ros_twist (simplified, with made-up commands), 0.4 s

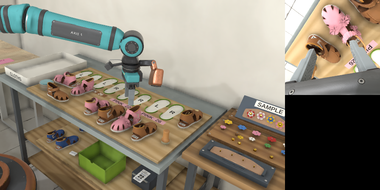R 548 -475 164, 0 1 -100, 52 85 1, 62. Base. Camera -130 -1181 675, 65 61 -45, 71 -71 7

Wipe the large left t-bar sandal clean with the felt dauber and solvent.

twist: {linear: {x: 0.090, y: -0.228, z: -0.076}, angular: {x: -0.01, y: 0.01, z: -1.60}}
gripper: {position: 0.062}
cmd_vel: {linear: {x: 0.000, y: 0.000}, angular: {z: 0.000}}
